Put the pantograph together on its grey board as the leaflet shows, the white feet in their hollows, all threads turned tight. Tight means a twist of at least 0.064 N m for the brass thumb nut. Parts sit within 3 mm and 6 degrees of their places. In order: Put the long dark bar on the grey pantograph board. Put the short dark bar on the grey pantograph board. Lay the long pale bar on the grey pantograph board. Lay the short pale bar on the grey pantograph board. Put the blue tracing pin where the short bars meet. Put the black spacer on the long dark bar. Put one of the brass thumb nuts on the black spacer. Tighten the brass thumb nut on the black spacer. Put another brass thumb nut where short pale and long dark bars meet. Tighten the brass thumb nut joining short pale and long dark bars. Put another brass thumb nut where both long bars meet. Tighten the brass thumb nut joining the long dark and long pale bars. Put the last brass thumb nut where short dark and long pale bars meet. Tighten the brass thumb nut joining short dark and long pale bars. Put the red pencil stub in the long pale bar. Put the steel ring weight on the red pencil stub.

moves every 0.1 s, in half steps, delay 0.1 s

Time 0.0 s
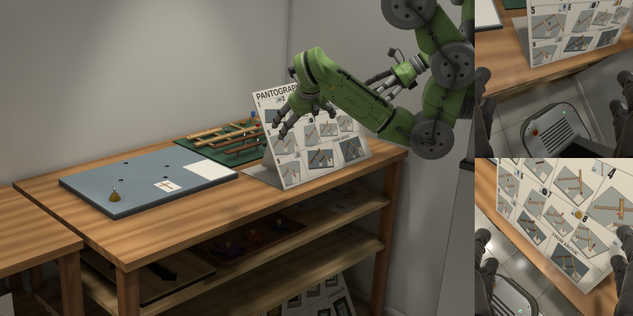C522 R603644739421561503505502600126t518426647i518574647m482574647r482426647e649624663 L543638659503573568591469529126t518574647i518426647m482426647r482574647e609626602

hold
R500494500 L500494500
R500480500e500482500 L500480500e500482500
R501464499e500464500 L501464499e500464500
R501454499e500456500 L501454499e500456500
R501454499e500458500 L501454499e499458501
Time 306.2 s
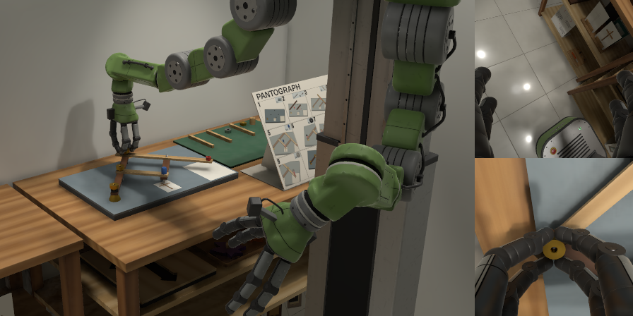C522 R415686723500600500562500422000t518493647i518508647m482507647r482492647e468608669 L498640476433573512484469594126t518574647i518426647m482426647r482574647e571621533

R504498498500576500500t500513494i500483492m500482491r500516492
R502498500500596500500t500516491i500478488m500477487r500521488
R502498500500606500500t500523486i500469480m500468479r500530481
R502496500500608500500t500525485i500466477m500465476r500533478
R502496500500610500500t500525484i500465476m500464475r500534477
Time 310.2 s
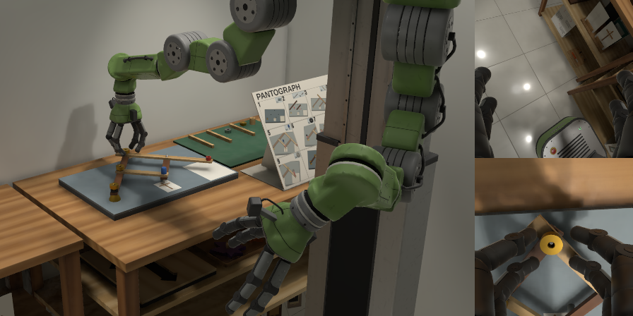C522 R416686722500600500574500568034t518475646i518525647m482525647r482475646e467597670 L498640476433573512484469594126t518574647i518426647m482426647r482574647e571621533

R510498497500462500500
R510498497500464500500
R510498497500468500500
R508496497500472500500
R506498498500480500500
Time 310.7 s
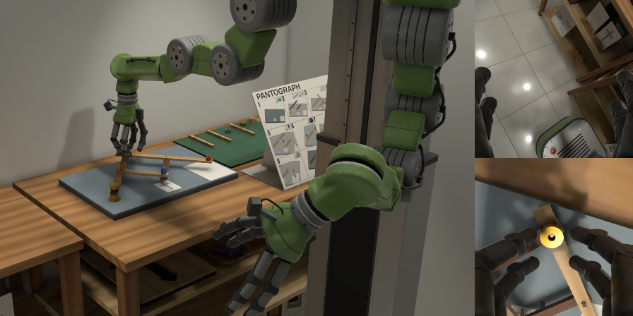C522 R418685722500600500547500588034t518475646i518525647m482525647r482475646e469599668 L498640476433573512484469594126t518574647i518426647m482426647r482574647e571621533

R504498498500488500500
hold
R502498500
hold
hold
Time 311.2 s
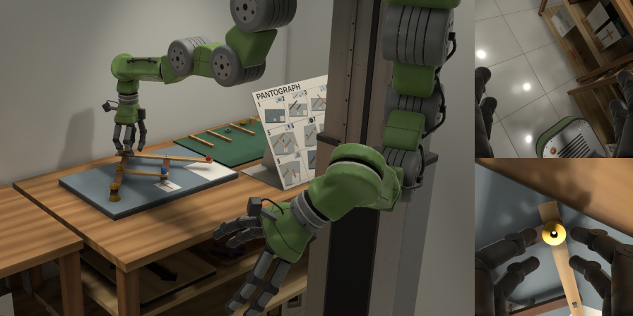C522 R419685721500600500537500593034t518475646i518525647m482525647r482475646e470599668 L498640476433573512484469594126t518574647i518426647m482426647r482574647e571621533

R504500500
R506502500t500502500i500497500m500497500r500502500e502508498
Rt500505500i500495500m500495500r500505500e502508498
Ri500495500m500495500
Rt500504500i500495500m500495500r500505500
Rt500504500i500495500m500495500r500505500
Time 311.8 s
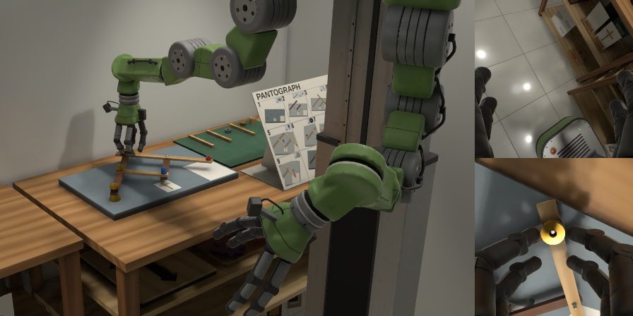C522 R419686722500600500537500593026t518479646i518521647m482521647r482478646e470600668 L498640476433573512484469594126t518574647i518426647m482426647r482574647e571622533

R502498500t500505500i500495500m500495500r500505500
Rt500499500i500499500m500494500r500505500
Rt500499500m500494500r500505500
Rm500494499r500505500
Rm500494500r500505500
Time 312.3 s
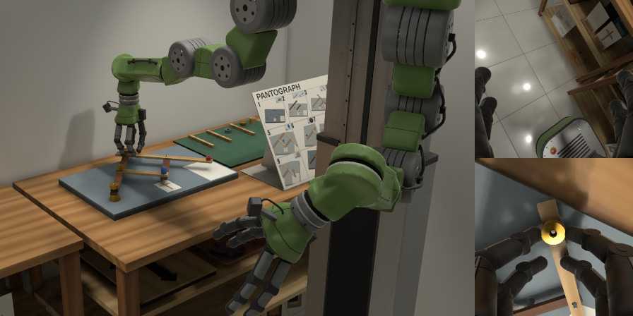C522 R419686721500600500537500593023t518480647i518519647m482514647r482485647e470600668 L498640476433573512484469594126t518574647i518426647m482426647r482574647e571622533

Rm500495500r500505500
Rm500495500r500505500
Rm500495500r500505500
Rr500505500
Rt500505498i500493497m500495497r500505497
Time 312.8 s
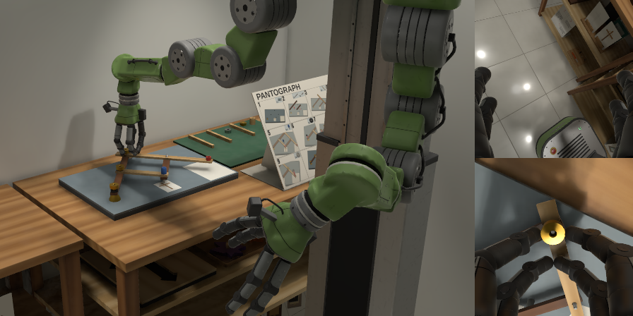C522 R419686722500600500537500593023t518480647i518519647m482506647r482492647e470600668 L498640476433573512484469594126t518574647i518426647m482426647r482574647e571622533

Rt500512496i500483494m500486492r500514493
Rt500517493i500475489m500478486r500522487
Rt500517493i500475489m500477487r500522487
Rt500517493i500475489
R502498498500508500500e500506498 Le500498500
R502498498500516500500e502508498
R500498496500526500500
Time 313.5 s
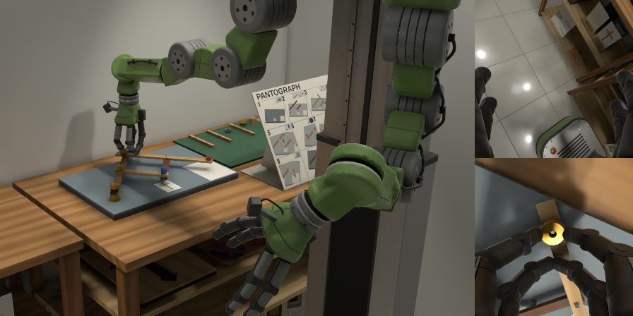C522 R419686721500600500541500591019t518482646i518517646m482504645r482494645e470601668 L498640476433573512484469594126t518574647i518426647m482426647r482574647e571622533

R500498494500534500500
R500498494500536500500
R498498496500536502500
R498498496500536502500
R498498496500538500500
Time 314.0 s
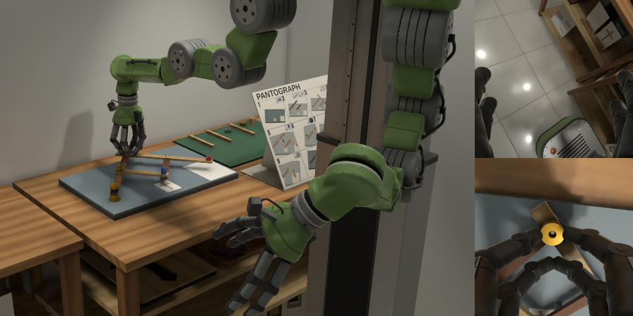C522 R418686720500600500567500574019t518482646i518516646m482504645r482494645e470600667 L498640476433573512484469594126t518574647i518426647m482426647r482574647e571622533

R498498496500538500500
R498498496500536500500
R498498498500532500500
R496498500500528500500
R498498502500518500500
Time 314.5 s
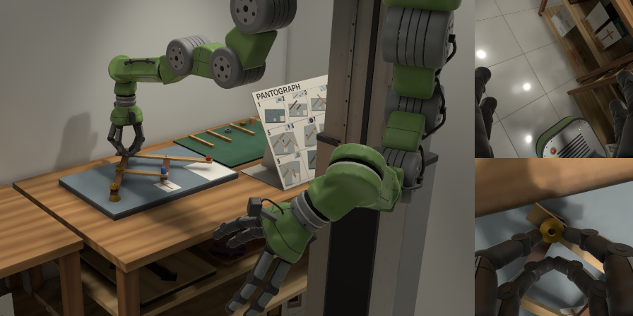C522 R417686719500600500587500549018t517482646i518516646m482504645r482494645e469599667 L498640476433573512484469594126t518574647i518426647m482426647r482574647e571622533

Ri499478490
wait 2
Rt501509497i499488496m500488495r500511495
Rt501500500i500499500m500499500r500501500
Rt500499500i500501500m500501500r500499500
Rt500499500i500501500m500501500r500499500
Rt500499499i500501499m500502499r500498499
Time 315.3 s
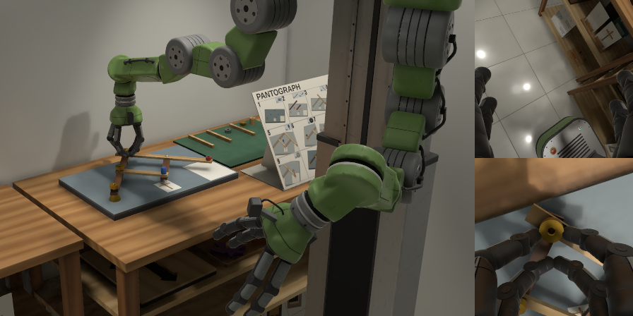C522 R417686719500600500590500544021t517480647i518517646m482506646r482493646e468598667 L498640476433573512484469594126t518574647i518426647m482426647r482574647e571622533

Rt500498499i500502499m500502499r500498499
Rt501492500i500509500m500513500r500487500
Rt501491500i500509500m500517501r500485501
Rt501495501i500507501r500486501
Rt501500500i500501500
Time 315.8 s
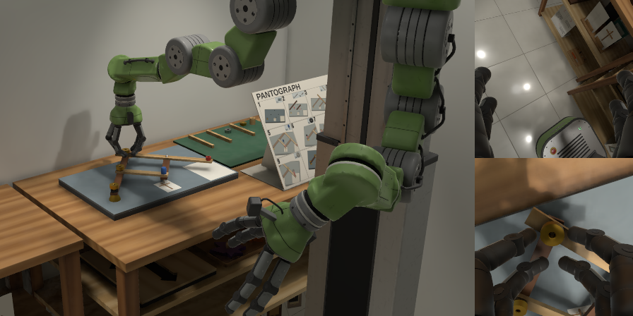C522 R417686719500600500590500544035t518473646i518524646m482516646r482483646e468598668 L498640476433573512484469594126t518574647i518426647m482426647r482574647e571622533

Rt500504500m500504500
Ri500499500
hold
Rt500501500
hold
R504492500 Le502488506
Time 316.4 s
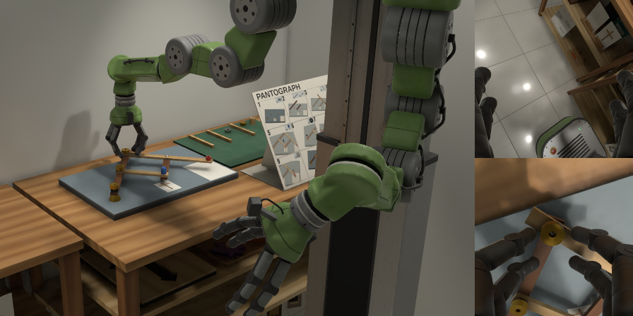C522 R417686719500600500590500544035t518475646i518525646m482525646r482475646e468598668 L498640476433573512484469594126t518574647i518426647m482426647r482574647e571622533

R502484500
R502470500t500501500i500498500m500498500r500502500e507502491
R504456498t500506499i500491498m500491498r500509498e513516485 Le500502500
R502436504504500504500t500502499i500497499m500497499r500503499e517518483 Le500496500
R501422512510500505500t500507498i500490497m500490497r500510497e519510481
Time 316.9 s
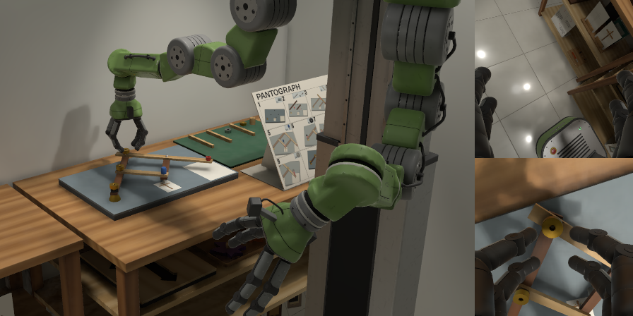C522 R417680719500600500590500544031t518476646i518523646m482523646r482477646e470598666 L498640476433573512484469594126t518574647i518426647m482426647r482574647e572620533

R501424520519500509500t500498501i500503501m500504501r500496501e521506479
R500436528525500512500e522508476
R500448534527502512500i500506502e523516478
R500454536529502514500
R498458532527500514500
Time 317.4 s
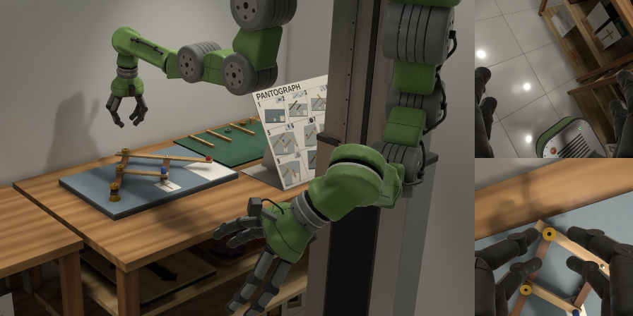C522 R416662726491598519590500544029t518477647i518522646m482522646r482478646e476602659 L498640476433573512484469594126t518574647i518426647m482426647r482574647e572620534

R498464528523500510500
R499474522519500509500
R501484514512500505500
R502490506506502504500
hold
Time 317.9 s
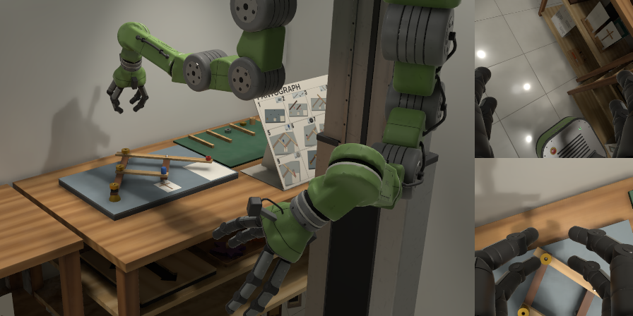C522 R416654733482591537590500543030t518477647i518523646m482523646r482477646e480605656 L498640476433573512484469594126t518574647i518426647m482426647r482574647e572620534

hold
hold
B496500498
B485500492
B470501485
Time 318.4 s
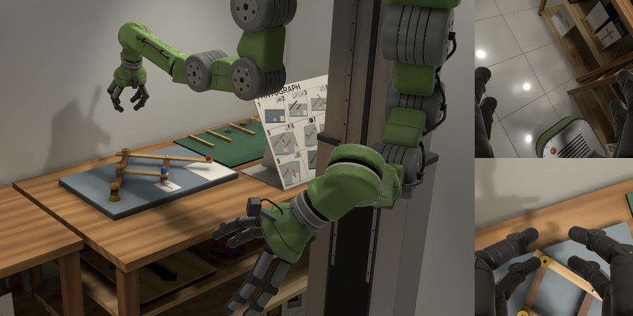C522 R416653735482591538591500542030t518477647i518523646m482523646r482477646e481606656 L497640477433573513484469594126t518574647i518426647m482426647r482574647e572620534

B457502478
B449502474
B446502473
B450502475
B458502478
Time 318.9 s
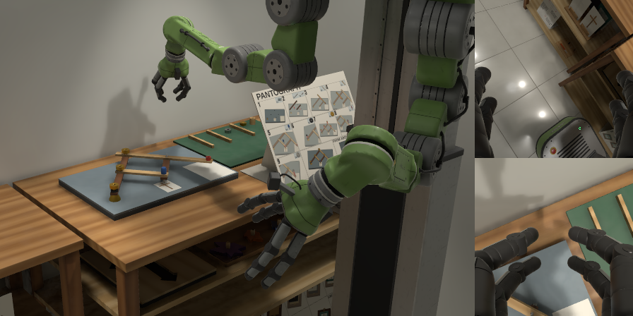C522 R450653764485591539594501534030t518477647i518523646m482523646r482477646e504606677 L508639500434573518492469595126t518574647i518426647m482426647r482574647e584620548

B471501485
B486500492
B492499495
B483498491
B467497484
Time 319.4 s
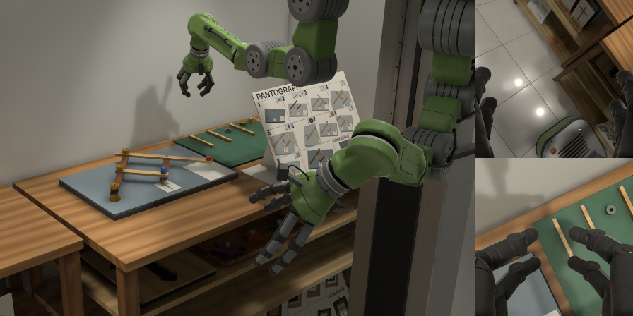C522 R465653776487591540595500530030t518477647i518523646m482523646r482477646e518606689 L511641509435573522497469595126t518574647i518426647m482426647r482574647e592620556

B454496477
B447495474
B446495473
B450495475
B460496480
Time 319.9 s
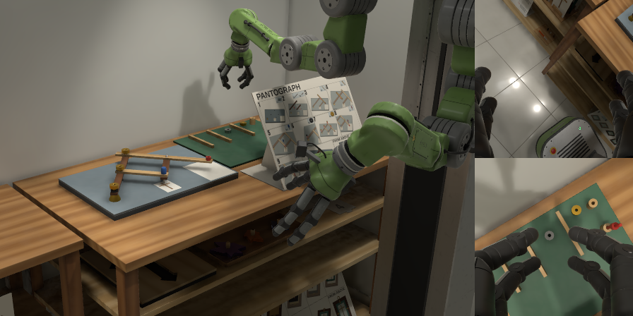C522 R502653805490591541598501521030t518477647i518523646m482523646r482477646e543606710 L523639536437573527505470595126t518574647i518426647m482426647r482574647e606620572

B474497487
B489499494
hold
hold
hold
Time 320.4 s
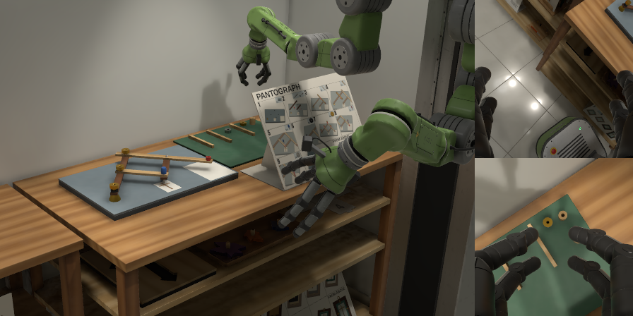C522 R513653812492591541598500518030t518477647i518523646m482523646r482477646e556606720 L526640542438573529508469595126t518574647i518426647m482426647r482574647e612620579

hold
hold
hold
hold
hold
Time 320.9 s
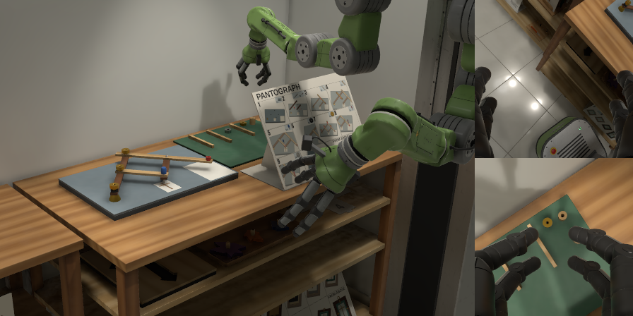C522 R514653813492591541598500518030t518477647i518523646m482523646r482477646e556606720 L526640543438573529508469595126t518574647i518426647m482426647r482574647e612620579

hold
R498502507e496486508 Le503488503
R494506519e491482518
R487514536e483488531 Le501494502
R482526546
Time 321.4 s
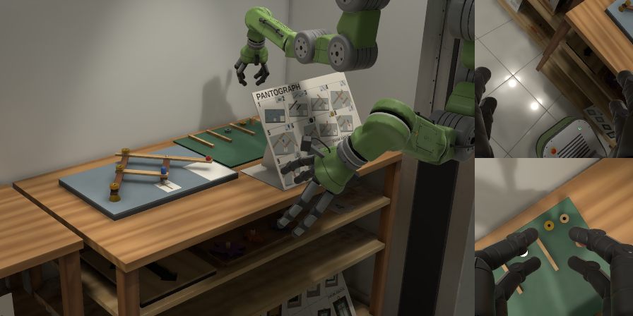C522 R512654815492591541598500518030t518477647i518523646m482523646r482477646e555603722 L526640543438573530509469595126t518574647i518426647m482426647r482574647e612618579

R480530547
R482538540
R489534525
R496528514
R498526507503498501500
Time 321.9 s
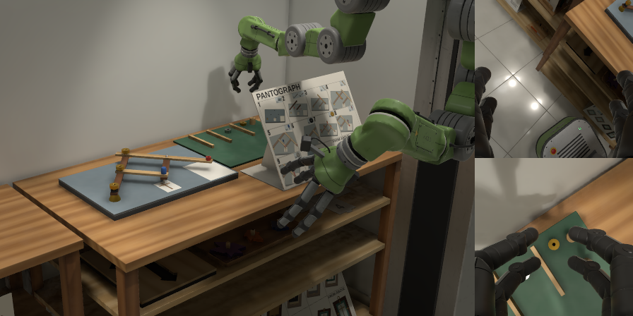C522 R507664826493591541598500518030t518477647i518523646m482523646r482477646e549601733 L526640543438573529508469595126t518574647i518426647m482426647r482574647e613618579

R498528507
R498542507
R499554509
R500554506
R501544502
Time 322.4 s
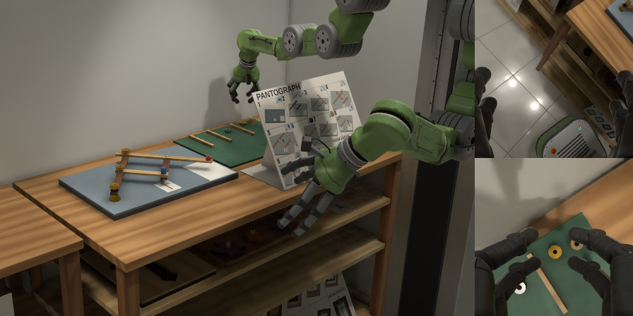C522 R506676828492591541598500519030t518477647i518523646m482523646r482477646e548602736 L526640543438573529508469595126t518574647i518426647m482426647r482574647e613618579

R502528499
R502514499
R503506497
hold
R502498499
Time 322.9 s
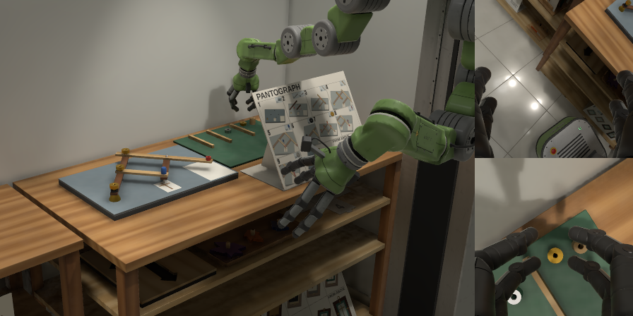C522 R506682828492591542598500519030t518477647i518523646m482523646r482477646e547603738 L526640543438573529508469595126t518574647i518426647m482426647r482574647e613618579

hold
R502500499
R504506499502502499500
R504514499504504501500
R503526497507508502500
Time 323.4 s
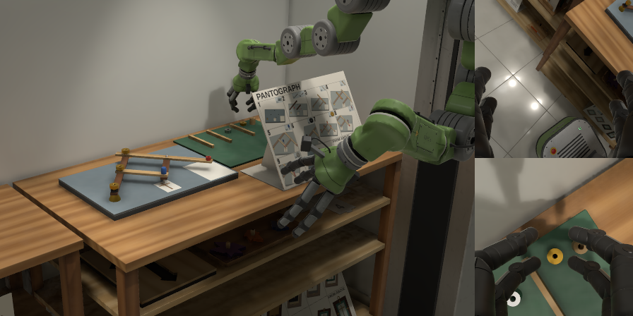C522 R506683828493590542598500518030t518477647i518523646m482523646r482477646e547603738 L526640543438573529508469595126t518574647i518426647m482426647r482574647e613618579

R503534497509510501500
R504534499509508501500
R504528499
R504526499
R502522499
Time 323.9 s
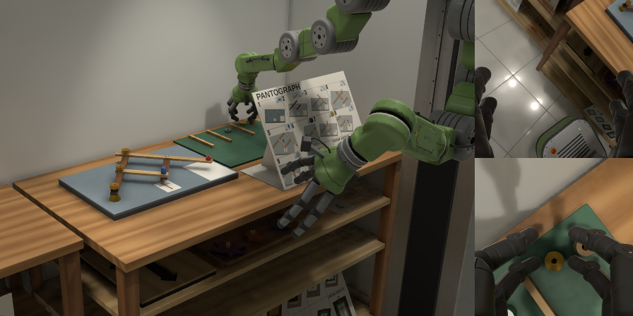C522 R506692828495588548599500512030t518477647i518523646m482523646r482477646e546606737 L526640543438573529508469595126t518574647i518426647m482426647r482574647e613618579

R504516499
R503508497
hold
hold
R502500499t500503500i500498500m500498500r500502500
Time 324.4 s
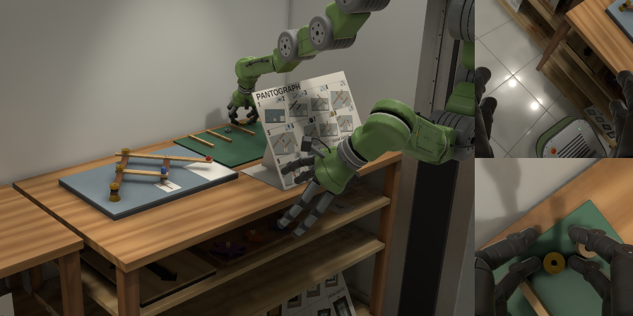C522 R506695828495588548599500512030t518477647i518523646m482523646r482477646e545606738 L526640543438573529508469595126t518574647i518426647m482426647r482574647e613618579

Rt500505500i500496500m500496500r500504500
Rt500505500
Rt500505500i500495500m500495500r500504500
Rt500505500i500496500m500495500r500504500
Rt500505500i500496500m500495500r500504500
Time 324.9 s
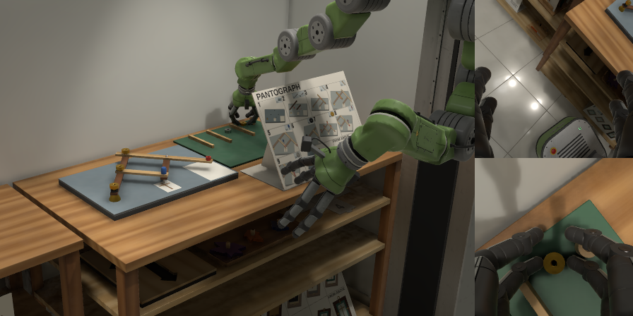C522 R507695828495588548599500512020t518483647i518519646m482522647r482480646e545606739 L526640543438573529508469595126t518574647i518426647m482426647r482574647e613618579

Rt500505500i500495500m500494500r500505500
Rt500505500r500505500
Rt500505500i500495500m500498499r500499500
Rt500505500i500495500
Rt500505500i500495500
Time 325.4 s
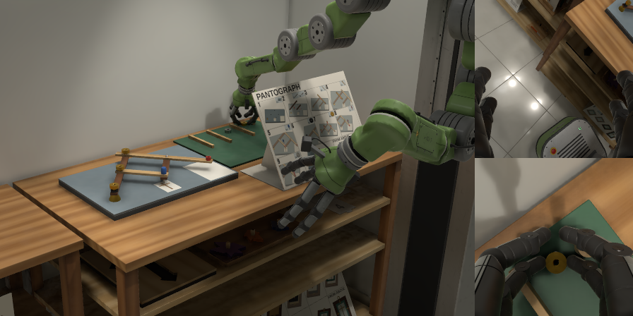C522 R507695828495588548599499512006t518491647i518513646m482522647r482483647e544605739 L526640543438573529508469595126t518574647i518426647m482426647r482574647e613618579

Rt500505500i500495500m500499500r500499500
Ri500495500
Ri500495500
Rt500504497i500495497m500494498r500505498
Rt500504497i500495497
Rt500505498i500495497m500493498r500506499
